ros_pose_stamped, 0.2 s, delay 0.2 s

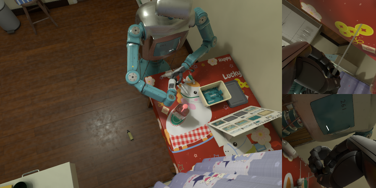R 436 -40 847, -20 58 -79, -87 27 42, 28, tips 15 26 125, 21 68 126, 4 68 126. L 428 -23 829, 87 -50 0, 45 78 43, 17, tips 15 -31 125, 21 -64 126, 4 -61 126. Base. Camera 879 -511 2061, -34 15 -93, 34 94 3
right_pose: {position: {x: 0.4363, y: -0.0401, z: 0.8469}, orientation: {x: -0.519, y: 0.792, z: 0.314, w: 0.078}}
right_gripper: {position: 0.0276}
right_thumb: {thumb_x: 0.0152, thumb_y: 0.0257, thumb_z: 0.1245}
right_index: {index_x: 0.0211, index_y: 0.0684, index_z: 0.1258}
right_middle: {middle_x: 0.0042, middle_y: 0.0683, middle_z: 0.1256}
left_pose: {position: {x: 0.4284, y: -0.0225, z: 0.8295}, orientation: {x: 0.329, y: 0.626, z: -0.026, w: 0.706}}
left_gripper: {position: 0.0170}
left_thumb: {thumb_x: 0.0154, thumb_y: -0.0307, thumb_z: 0.1246}
left_index: {index_x: 0.0207, index_y: -0.0641, index_z: 0.1258}
left_middle: {middle_x: 0.0044, middle_y: -0.0613, middle_z: 0.1255}
base: {forward: 0.0000, left: 0.0000, turn_left: 0.000}

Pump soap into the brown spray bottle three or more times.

right_pose: {position: {x: 0.4368, y: -0.0403, z: 0.8470}, orientation: {x: -0.519, y: 0.789, z: 0.321, w: 0.073}}
right_gripper: {position: 0.0095}
right_thumb: {thumb_x: 0.0153, thumb_y: 0.0344, thumb_z: 0.1245}
right_index: {index_x: 0.0211, index_y: 0.0567, index_z: 0.1259}
right_middle: {middle_x: 0.0042, middle_y: 0.0576, middle_z: 0.1257}
left_pose: {position: {x: 0.4285, y: -0.0223, z: 0.8292}, orientation: {x: 0.329, y: 0.626, z: -0.026, w: 0.706}}
left_gripper: {position: 0.0019}
left_thumb: {thumb_x: 0.0162, thumb_y: -0.0429, thumb_z: 0.1214}
left_index: {index_x: 0.0203, index_y: -0.0558, index_z: 0.1236}
left_middle: {middle_x: 0.0038, middle_y: -0.0571, middle_z: 0.1241}
